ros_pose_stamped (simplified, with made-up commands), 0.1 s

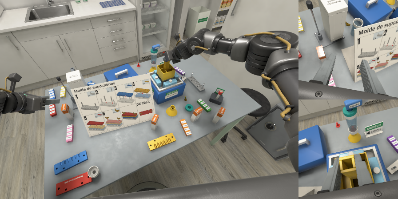R 805 -187 285, 68 24 -70, 33 -94 0, 25. L 529 385 304, 62 -25 -74, -37 -93 0, 47. Base. Head -6 52. Camera 125 -7 770, 61 -6 -79, -10 -99 0
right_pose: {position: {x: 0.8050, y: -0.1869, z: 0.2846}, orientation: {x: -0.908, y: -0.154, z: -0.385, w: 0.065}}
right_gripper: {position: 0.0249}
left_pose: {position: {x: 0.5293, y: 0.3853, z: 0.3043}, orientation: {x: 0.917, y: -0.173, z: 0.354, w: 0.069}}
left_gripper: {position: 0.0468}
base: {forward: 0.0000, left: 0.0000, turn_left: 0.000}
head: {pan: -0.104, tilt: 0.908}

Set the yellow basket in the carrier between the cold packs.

right_pose: {position: {x: 0.8041, y: -0.1867, z: 0.2403}, orientation: {x: -0.906, y: -0.153, z: -0.389, w: 0.067}}
right_gripper: {position: 0.0179}
left_pose: {position: {x: 0.5296, y: 0.3852, z: 0.3042}, orientation: {x: 0.917, y: -0.173, z: 0.354, w: 0.069}}
head: {pan: -0.101, tilt: 0.908}
